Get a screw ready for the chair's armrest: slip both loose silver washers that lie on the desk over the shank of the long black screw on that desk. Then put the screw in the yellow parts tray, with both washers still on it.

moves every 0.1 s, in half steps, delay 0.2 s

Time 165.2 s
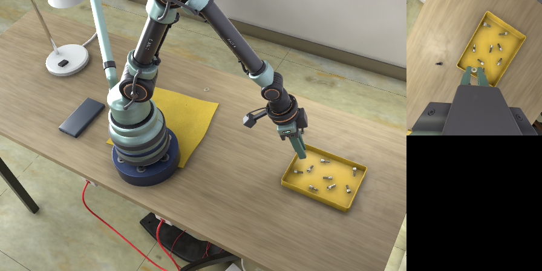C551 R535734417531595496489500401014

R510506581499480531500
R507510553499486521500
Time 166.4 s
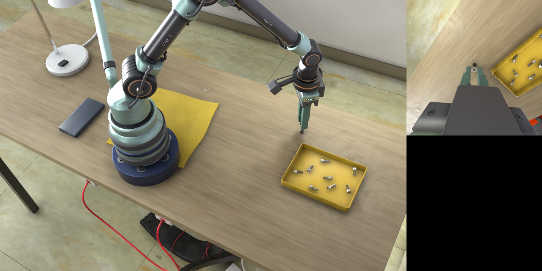C551 R539737443500600500513500401014

R500506500
R500508500
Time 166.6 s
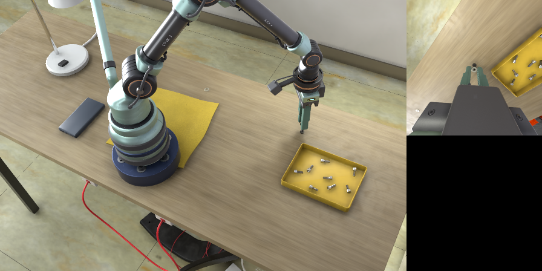C551 R539737443500600500513500401014

R499510498
R500510500
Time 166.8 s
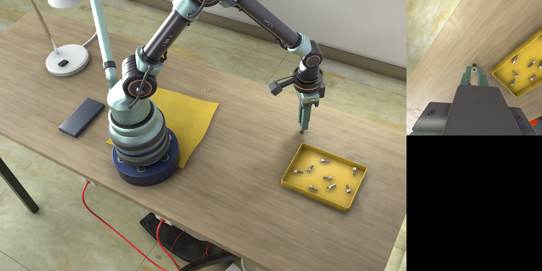C551 R539738443500600500513500401014

R500510500
R500510500
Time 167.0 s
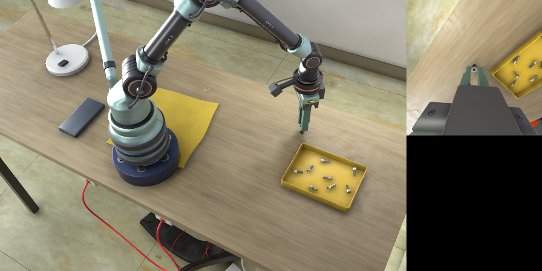C551 R539739442500600500513500401014

R500510500
R500510500
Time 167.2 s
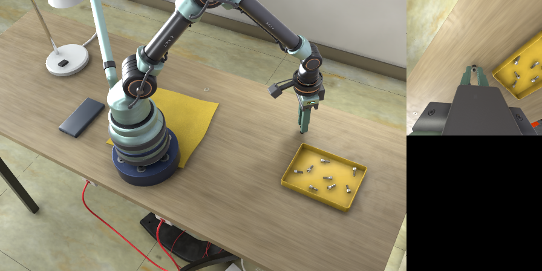C551 R539740443500600500513500401014

R500510500
R500510500
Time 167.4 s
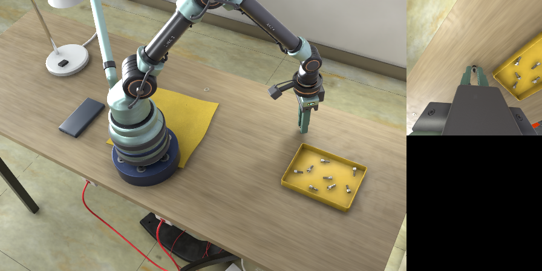C551 R539741442500600500513500401014

R500510500
R500510500
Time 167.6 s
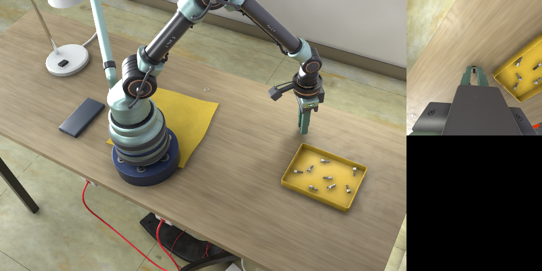C551 R539742442500600500513500401014

hold
R500502500
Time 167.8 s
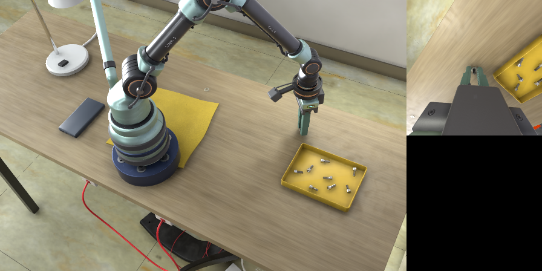C551 R539743442500600500513500401014

hold
hold
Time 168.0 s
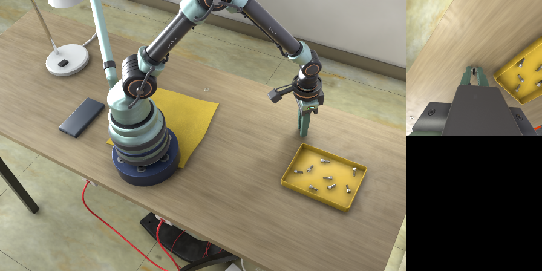C551 R539744442500600500513500401014

R500500500500500500510
hold
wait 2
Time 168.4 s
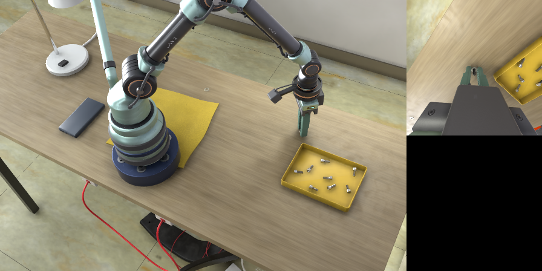C551 R539744442500600500513500401014

hold
hold
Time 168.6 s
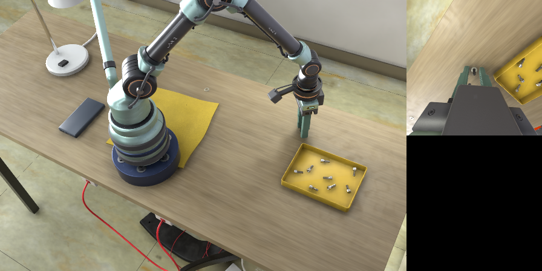C551 R539744442500600500513500401024

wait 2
R497486502
R494458505500498497500
R472450522501492492500
R437464550502482483500
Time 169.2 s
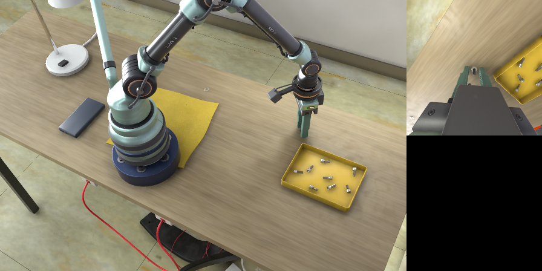C551 R539743443500600500513500401024

R413482571504474476500
R404490578506470475500
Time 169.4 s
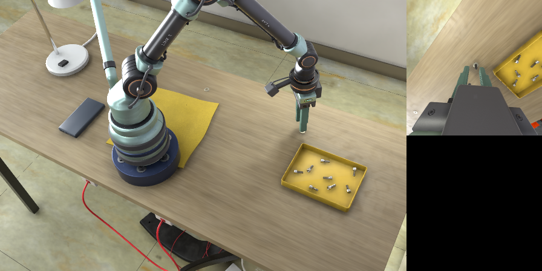C551 R536737445503600500515500401024

R399496579506466482500
R398498581504464489500
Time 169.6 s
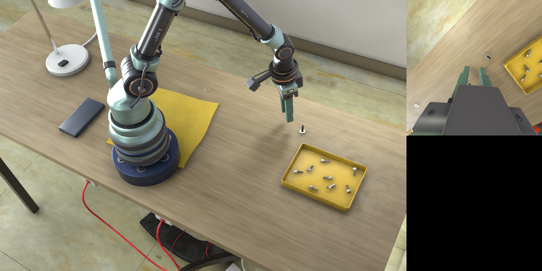C551 R527735452512599503524500403024

R395500583500460500500
R390504584495456509500
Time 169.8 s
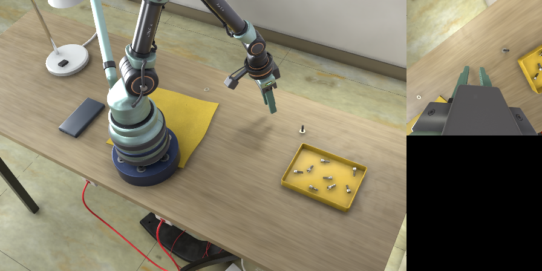C551 R517734460519598507536500407024

R386506582488454517500
R385508580483452521500
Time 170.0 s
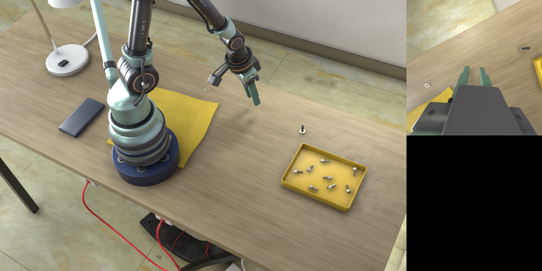C551 R506734468519598510549500413024

R399516569482456519500
R421530552487466513500
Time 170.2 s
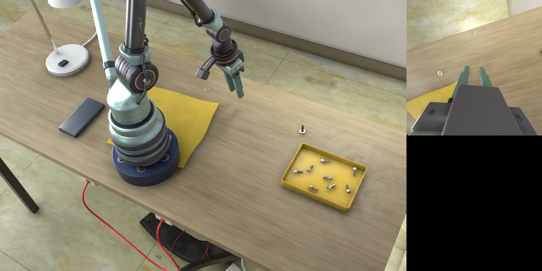C551 R494735476511599509563500423024

R447536536492476506500
R470536524497484502500
